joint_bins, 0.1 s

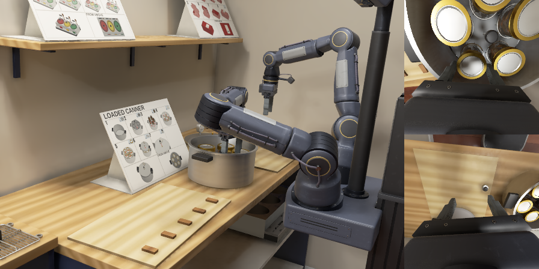R joints -15 14 -29 92 -14 72 -18, 431 -339 232, 0 0 -100, -17 99 0, 76. L joints 16 65 73 100 -72 90 -115, 425 22 118, 0 0 -100, -22 -98 0, 70. Torso joints 537. Base. Camera -241 1505 613, 46 -85 -25, -87 -49 7

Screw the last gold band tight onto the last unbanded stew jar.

128 128 128 128 128 128 128 175 128 128 128 128 128 128 128 196 128 128 128 128
